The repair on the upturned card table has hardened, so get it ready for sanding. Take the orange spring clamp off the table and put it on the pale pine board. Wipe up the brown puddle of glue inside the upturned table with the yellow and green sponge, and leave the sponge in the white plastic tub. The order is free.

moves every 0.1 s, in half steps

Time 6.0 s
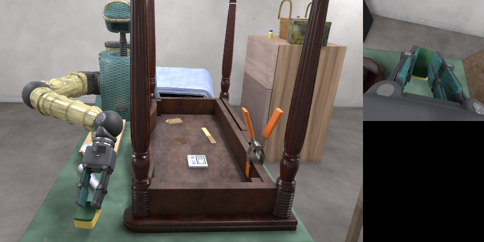C521 R440620415491564424401500511030e356587540

R502452501e503486503
R502474501e501496503
hold
hold
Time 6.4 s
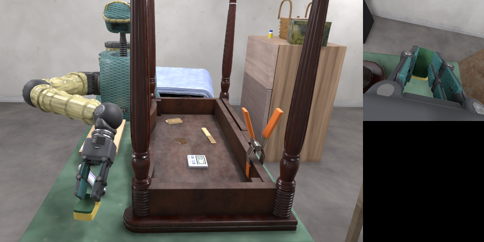C521 R440615415491564424401500511030e357585540

hold
hold
hold
R507488523500498500500
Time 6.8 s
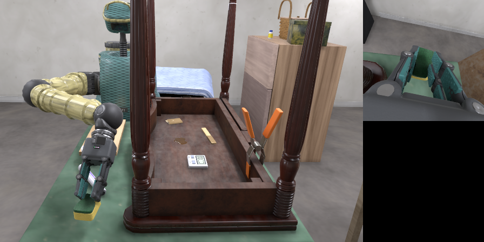C521 R440615416491564424401500511030e357585540

R513476551500494500500
R518464571500494500500
R521462583500494500500
R527462591500492500500
